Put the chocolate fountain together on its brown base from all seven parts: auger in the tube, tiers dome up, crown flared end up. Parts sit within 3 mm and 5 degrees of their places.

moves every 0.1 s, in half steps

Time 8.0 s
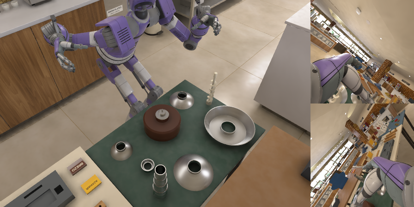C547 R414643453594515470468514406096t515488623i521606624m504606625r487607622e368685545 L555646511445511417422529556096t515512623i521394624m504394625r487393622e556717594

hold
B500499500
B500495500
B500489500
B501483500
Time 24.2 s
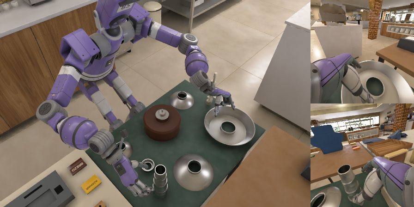C547 R487704346565574514520500402077t515501624i521593625m504593625r488593622e388680405 L583721440523583449409500460064t515508624i515401626m506456574r490460566e540681529

R513514503 L507532481e493498479
R506506502 L505516491e496500489
hold
R502502501
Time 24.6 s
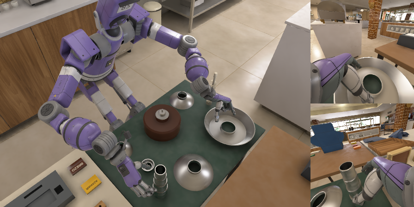C547 R489706346565574514520500402077t515501624i521593625m504593625r488593622e390681405 L584726437523583449409500460064t515508624i515401626m506456574r490460566e539681526

hold
hold
L501506496
L505514491
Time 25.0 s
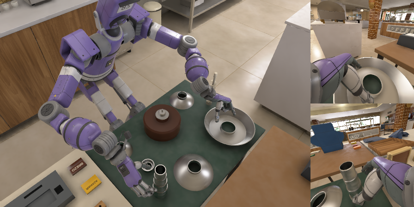C547 R489706346565574514520500402077t515501624i521593625m504593625r488593622e390681405 L584726437523583449409500459064t515508624i515401626m506456574r490460566e539681525

L507532481e488500476
L510542470e483500464
L512542471e479506461
L508538476e480506467
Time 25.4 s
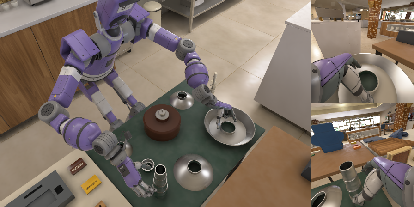C547 R489706346565574514520500402077t515501624i521593625m504593625r488593622e390681405 L586734431523583449409500460064t515508624i515401626m506456574r490460566e536682519

L507526485e486500476
L505514491e492496484
L502506494
L502504497
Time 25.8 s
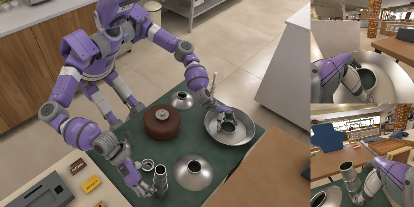C547 R489706346565574514520500402077t515501624i521593625m504593625r488593622e390681405 L587737429523583449409500460064t515508624i515401626m506456574r490460566e534682515

L501502498
hold
hold
Lt500492501i500502500
Lt500487501i500508500
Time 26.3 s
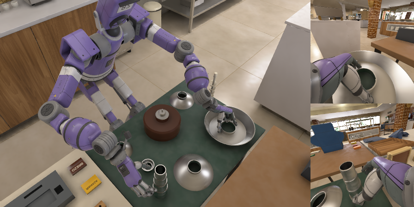C547 R489706346565574514520500402077t515501624i521593625m504593625r488593622e390681405 L587738429523583449409500459058t515503625i515404627m506456574r490460566e533682514

Lt500487500i500507499
Lt500490499i500505498
Lt500501500i500496500
Lt500485501i501514502m500500498r500500498
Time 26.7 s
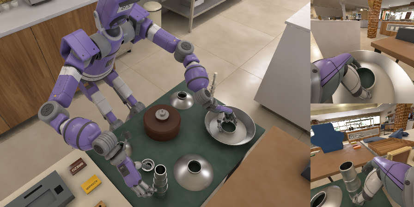C547 R489706346565574514520500402077t515501624i521593625m504593625r488593622e390681405 L587738429523583449409500460050t515497624i515406626m506456574r490460566e533682514

Lt501467497i502533499m500500497r500500497
Lt503454491i504546493m500500497r500500497
Lm500500497r500500497
Lt503455490i504546492m500500497r500500497
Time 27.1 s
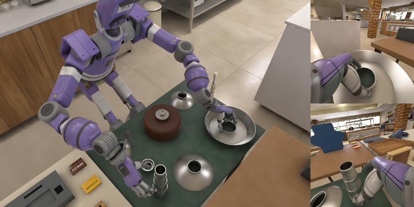C547 R489706346565574514520500402077t515501624i521593625m504593625r488593622e390681405 L587738429523583449409500459046t516493625i516409627m506456570r490460562e533682514

Li503546491m500500497r500500497
Lm500500497r500500497
hold
L500498500m500500497r500499497
L500494500
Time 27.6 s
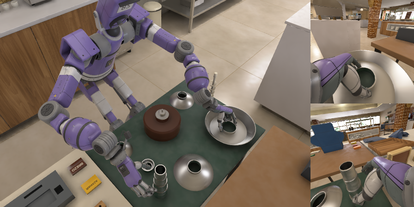C547 R489706346565574514520500402077t515501624i521593625m504593625r488593622e390681405 L587738429522583449409500459045t516493625i516409626m506456566r490459558e534682514

L500486500m500500497
L499470502m500499498r500499499
L492452501498502499500
L480432503500506500500
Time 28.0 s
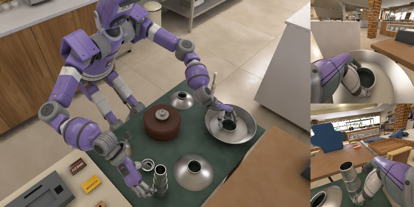C547 R489706346565574514520500402077t515501624i521593625m504593625r488593622e390681405 L587733429522583449408500460045t514493625i517409626m506455563r490458556e535679516

L460418502500512500500
L441412505500520500500t506456490r500499499
L427416506500528500500
L420420509500534500500
